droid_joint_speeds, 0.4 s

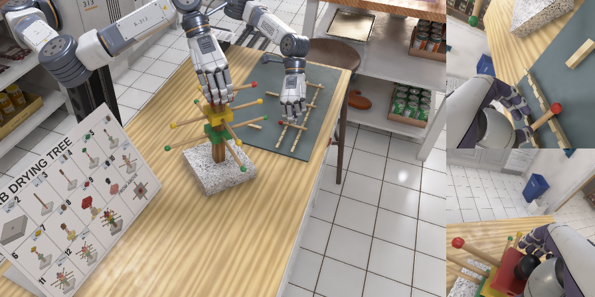R joints 94 12 -69 74 50 -100 78, 675 -36 297, 6 11 -99, 91 -42 1, 77, tips 16 1 124, 21 93 126, 4 92 126, -13 92 122, -28 91 109. L joints 73 38 -72 59 96 -53 -64, 732 248 61, 31 12 -94, -35 94 0, 14, tips 15 -33 124, 24 -61 125, 6 -62 125, -10 -40 66, -22 -39 60. Torso joints 696. Base. Camera 1229 -622 882, -48 52 -70, 73 68 1

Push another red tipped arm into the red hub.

[0.05, -0.03, -0.04, -0.06, 0.04, -0.02, -0.06, 0.23, 0.000, 0.003, 0.001, 0.000, 0.000, 0.000, 0.000, 0.000, 0.000, 0.000, 0.000, 0.000, 0.000, 0.000, 0.000, -0.03, -0.01, 0.00, -0.02, 0.00, 0.02, -0.03, 0.86, 0.000, 0.000, 0.000, 0.000, 0.000, 0.000, 0.000, 0.000, 0.000, 0.000, 0.000, 0.000, 0.000, 0.000, 0.000, 0.005, 0.000, 0.000, 0.000]
